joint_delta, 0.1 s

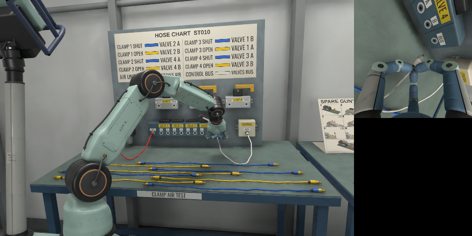R joints 46 29 80 56 42 -17, 556 -405 106, 67 -3 -74, 33 -88 34, 6, tips 0 -10 132, 12 7 130, -7 6 133. Torso joints 151. Base. Camera -706 -402 463, 97 16 -19, 15 -99 -4

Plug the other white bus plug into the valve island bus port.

R485531456483488532494t500504498i500500500m504496497
